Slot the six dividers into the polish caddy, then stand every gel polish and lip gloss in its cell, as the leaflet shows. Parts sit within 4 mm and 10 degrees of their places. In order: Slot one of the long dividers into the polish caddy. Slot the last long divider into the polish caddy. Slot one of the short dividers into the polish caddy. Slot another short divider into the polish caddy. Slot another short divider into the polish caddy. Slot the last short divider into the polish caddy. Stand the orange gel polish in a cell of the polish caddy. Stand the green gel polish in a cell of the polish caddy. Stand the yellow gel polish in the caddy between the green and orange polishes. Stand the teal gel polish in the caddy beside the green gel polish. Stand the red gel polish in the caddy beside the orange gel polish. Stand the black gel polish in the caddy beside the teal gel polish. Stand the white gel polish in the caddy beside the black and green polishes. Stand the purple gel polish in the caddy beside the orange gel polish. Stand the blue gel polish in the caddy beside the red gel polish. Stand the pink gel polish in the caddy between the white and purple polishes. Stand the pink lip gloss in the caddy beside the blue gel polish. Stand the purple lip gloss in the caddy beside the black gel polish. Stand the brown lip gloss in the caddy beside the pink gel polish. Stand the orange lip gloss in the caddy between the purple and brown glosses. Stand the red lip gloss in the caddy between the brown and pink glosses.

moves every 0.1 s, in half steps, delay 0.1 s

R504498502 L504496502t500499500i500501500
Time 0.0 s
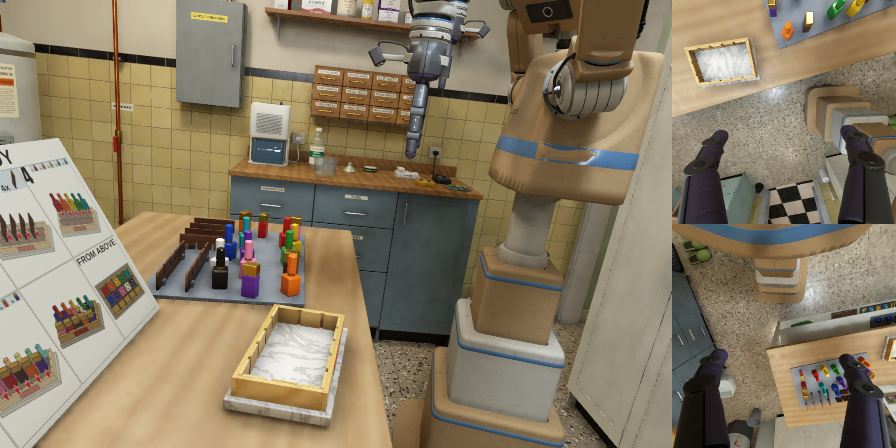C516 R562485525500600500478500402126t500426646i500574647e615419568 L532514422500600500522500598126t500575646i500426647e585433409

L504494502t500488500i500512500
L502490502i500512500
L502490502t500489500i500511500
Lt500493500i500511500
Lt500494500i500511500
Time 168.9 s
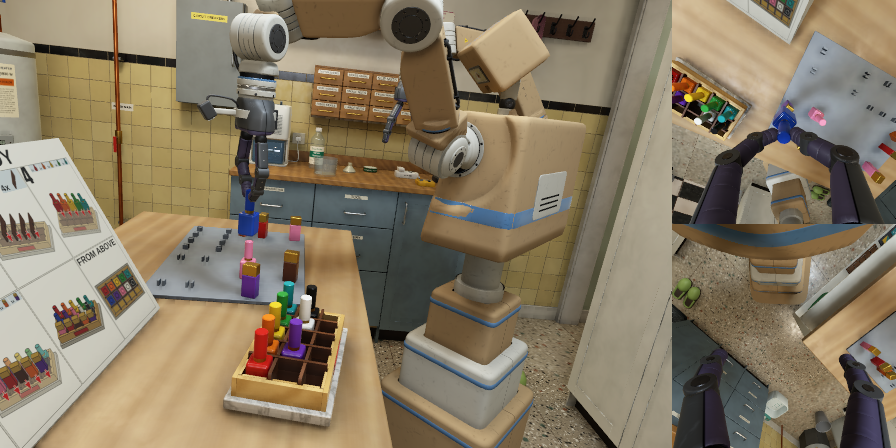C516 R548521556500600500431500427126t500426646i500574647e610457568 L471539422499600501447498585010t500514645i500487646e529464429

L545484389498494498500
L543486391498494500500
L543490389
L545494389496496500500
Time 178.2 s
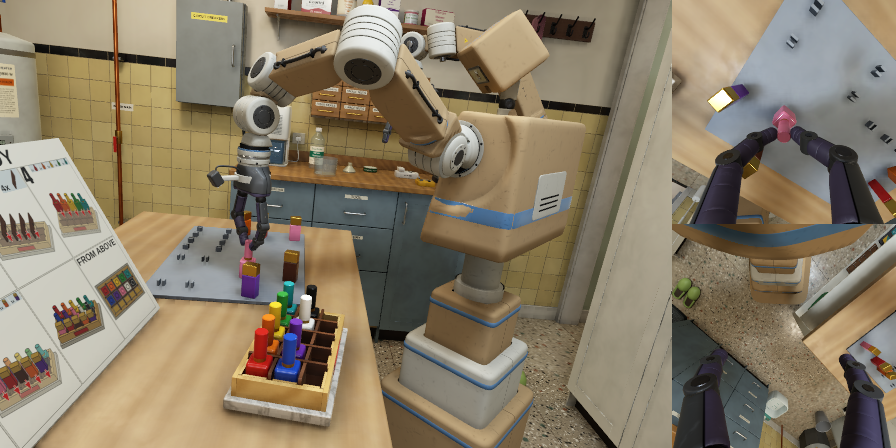C516 R548521556500600500431500427126t500426646i500574647e610457568 L465568451500600500431500572012t500515646i500486647e512479426

L514424476t500484493i500523488
L525426450500502500500t500484493
L535434426500504498500
L541446411500504498500
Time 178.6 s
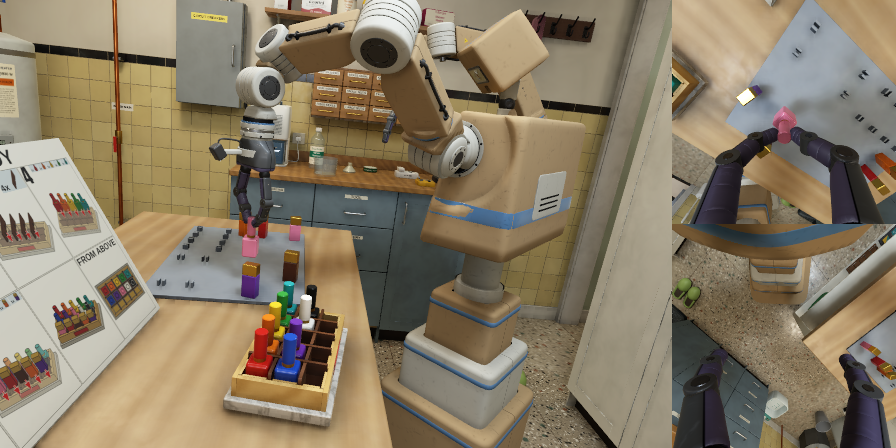C516 R548521556500600500431500427126t500426646i500574647e610457568 L468554444499600500431499573010t500514645i500488646e522471425

L543456407498504500500
L543462403498504500500t500487494i500519491
L545468401498506498500t500485494i500521490
L545472401t500487494i500519491
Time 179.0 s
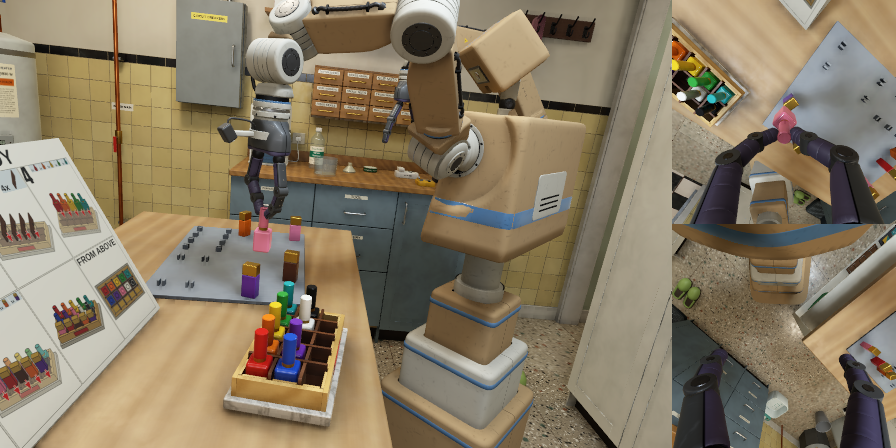C516 R548521556500600500431500427126t500426646i500574647e610457568 L477546425499600501433499575010t500514645i500487646e534468422

L547476399498504500500t500485494i500522490
L547482399498504500500t500484493i500523489
L545486401498506500500
L545492399t500485493
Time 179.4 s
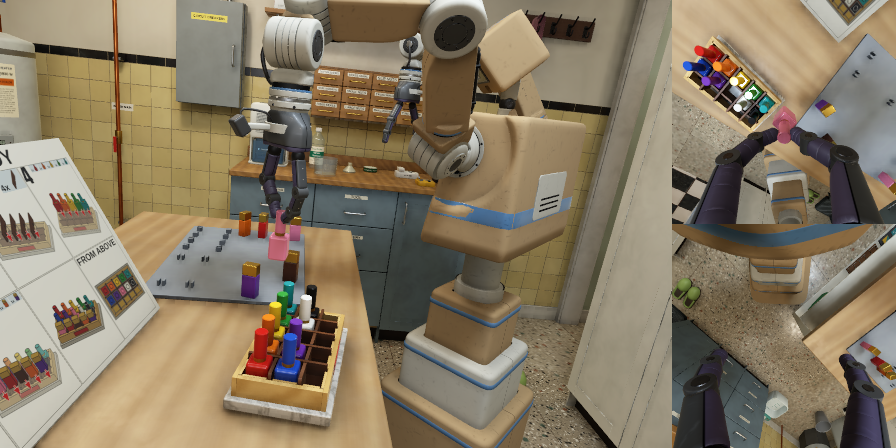C516 R548521556500600500431500427126t500426646i500574647e610457568 L486542404500600501436499577010t500514645i500487646e540466422

L543502403498504500500
L541522413498504500500e494524478
L531542432e496534468
L519558460498502498500
